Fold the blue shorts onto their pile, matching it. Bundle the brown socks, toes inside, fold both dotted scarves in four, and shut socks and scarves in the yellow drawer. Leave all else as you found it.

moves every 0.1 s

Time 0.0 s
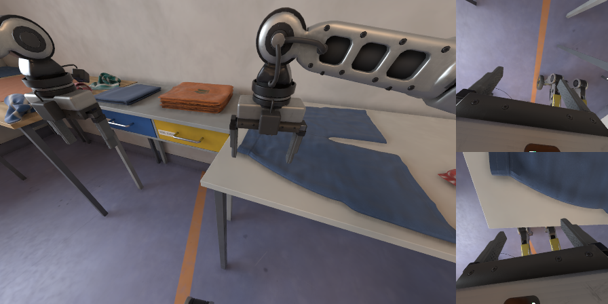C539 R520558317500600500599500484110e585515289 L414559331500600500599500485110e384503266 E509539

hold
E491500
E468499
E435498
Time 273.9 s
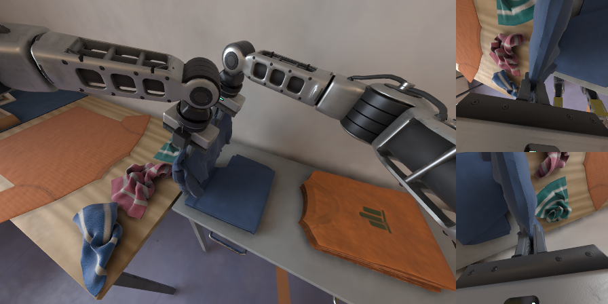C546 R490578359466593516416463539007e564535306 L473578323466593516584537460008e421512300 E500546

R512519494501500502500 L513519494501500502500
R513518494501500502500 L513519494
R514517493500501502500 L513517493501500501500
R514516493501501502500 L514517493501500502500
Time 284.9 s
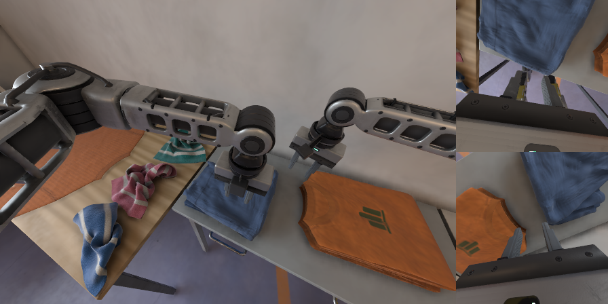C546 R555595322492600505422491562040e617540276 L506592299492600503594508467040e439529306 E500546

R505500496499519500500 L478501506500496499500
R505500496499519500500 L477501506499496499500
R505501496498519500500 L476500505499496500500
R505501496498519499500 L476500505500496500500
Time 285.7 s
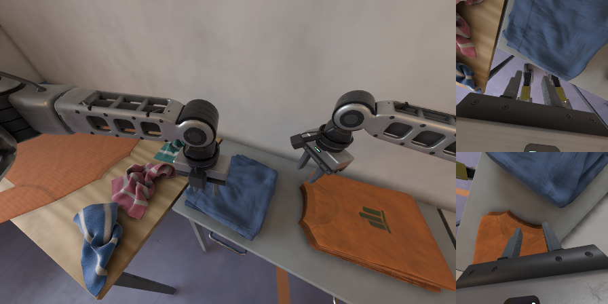C546 R558595319495600505465494593040e619540272 L487592304495600502597506477040e416530301 E500546

R505500497499519500500 L474500504500497500500e475497489
R505500497498519500500 L473500505500496499500e474497486
R505500496498519499500 L473501505500496499500e474499485
R505500496499519499500 L473502504499496499500e475501484
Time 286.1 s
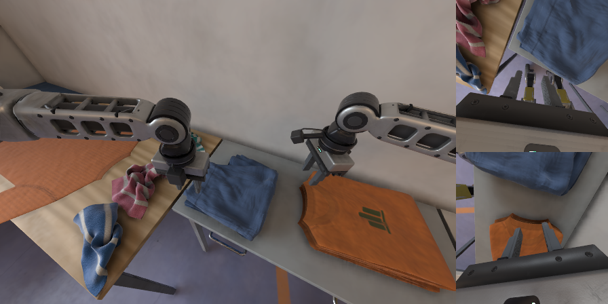C546 R561595317497600504497496600040e620540271 L474593306496600502599504483040e405530295 E500546

R504500497499518500500 L472501504499496499500e475500482
R504500497499518500500 L471500505500496500500e475500481
R505500497499519500500 L471501505500496500500e478500481
R505500497499519500500 L471502504500496499500e477501479
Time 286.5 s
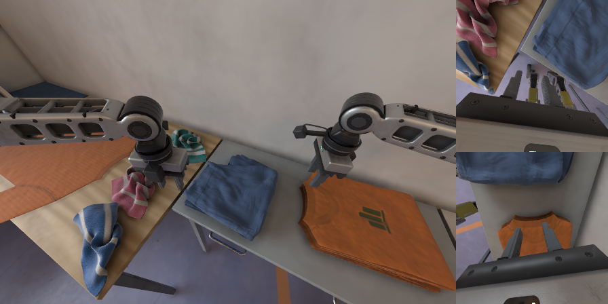C546 R563595316498600503525498597040e621540269 L461593308497600501599503489040e394530286 E500546

R505500497499519500500 L471502504500496499500e478500478
R504500496498519499500 L470501504500496499500e480500478
R505500497498518499500 L469501505500496499500e482500477
R505500497499518500500 L469502504500496500500
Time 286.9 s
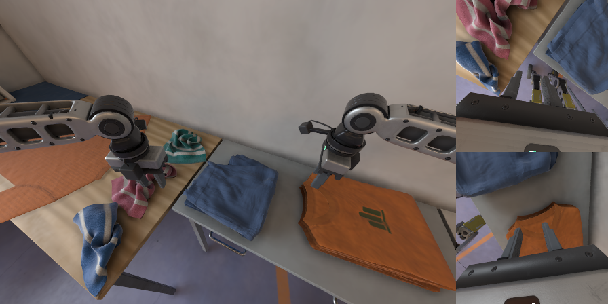C546 R565595314500600501551499586040e621540268 L448594310499600501600501495040e385530276 E500546

R504500498499516500500 L473502503500497500500
R503500498499514500500 L477502503500498500500
R503500499499510500500 L483501503500498499500
R502500499500507500500 L488501501
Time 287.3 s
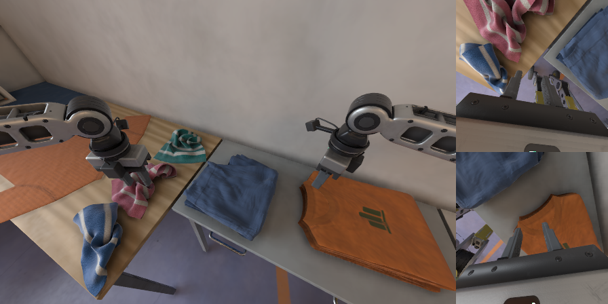C546 R567595313500600500568500574040e622540267 L438595311500600501600500499040e381530268 E500546

hold
hold
L500500501
hold
